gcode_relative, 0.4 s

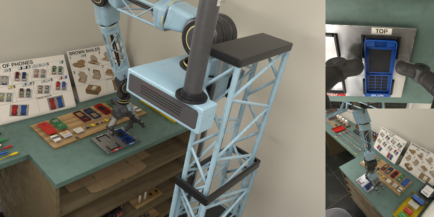R 551 -104 28, -1 -1 -100, -2 -100 1, 46, tips 0 -36 158, 30 124 157, 0 34 161, -30 125 157. Camera -554 894 1022, 57 -67 -49, -70 -70 13

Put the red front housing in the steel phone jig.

G91 G1 X37.0 Y-11.4 Z25.3 A0.0 B-0.1 C29.4 S47.2
